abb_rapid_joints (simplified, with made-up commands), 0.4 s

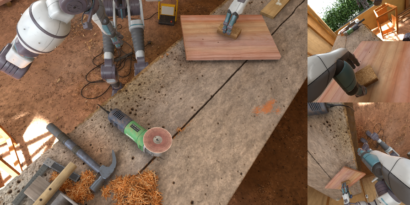R joints 108 29 -39 121 -60 94 11, 512 74 293, -19 96 -22, -38 -28 -88, 35, tips 72 128 92, 38 177 119, 6 189 126. L joints 122 140 -83 130 125 -65 -55, 275 563 86, 0 -1 -100, -78 62 -1, 80, tips 21 -7 153, 30 -108 155, 5 -108 155. Torso joints 243. Camera 1290 72 865, -58 6 -81, 9 100 1
T_ROB_R: MoveAbsJ [107.8,28.8,-39.3,121.2,-60.3,94.2,10.8], v10, fine, tool0;
T_ROB_R: g_MoveTo 35.1;
T_ROB_R: Set_thumb [71.8,127.8,91.7];
T_ROB_R: Set_index [37.6,177.2,119.3];
T_ROB_R: Set_middle [6.2,189.5,125.9];
T_ROB_L: MoveAbsJ [122.0,139.9,-83.4,130.3,125.2,-65.4,-54.8], v10, fine, tool0;
T_ROB_L: g_MoveTo 80.4;
T_ROB_L: Set_thumb [21.3,-6.8,153.1];
T_ROB_L: Set_index [29.9,-107.7,154.8];
T_ROB_L: Set_middle [5.4,-107.6,154.8];
Set_torso [243.2];

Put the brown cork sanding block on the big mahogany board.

T_ROB_R: MoveAbsJ [107.8,28.9,-39.2,121.2,-60.3,94.2,10.9], v10, fine, tool0;
T_ROB_R: g_MoveTo 34.7;
T_ROB_R: Set_thumb [72.1,128.0,91.0];
T_ROB_R: Set_index [37.5,176.7,119.8];
T_ROB_R: Set_middle [6.2,189.3,126.0];
T_ROB_L: MoveAbsJ [120.8,140.1,-71.4,133.2,130.6,-69.6,-47.3], v200, fine, tool0;
T_ROB_L: g_MoveTo 100.1;
T_ROB_L: Set_thumb [21.3,2.0,153.1];
T_ROB_L: Set_index [29.9,-117.7,154.8];
T_ROB_L: Set_middle [5.4,-118.6,154.8];
